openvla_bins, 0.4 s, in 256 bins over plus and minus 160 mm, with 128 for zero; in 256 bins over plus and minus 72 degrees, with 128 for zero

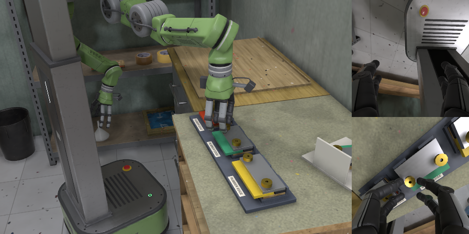R 121 17 1030, 6 86 50, -36 49 -80, 26, tips 19 -21 146, 18 21 147, -18 21 147, -18 -21 146. L -376 11 1834, -31 91 27, 53 41 -75, 126, tips 18 74 147, 18 -74 147, -18 -74 147, -18 74 147. Base. Camera 1465, -5 -86 -50

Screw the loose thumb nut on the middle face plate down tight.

128 127 130 129 139 135 35 128 128 128 128 128 128 128 124 128 128 133 128 128 128 128 128 128 128 255 128 128 128 128 128 128 128 128 128 128 128 128 128 128 128
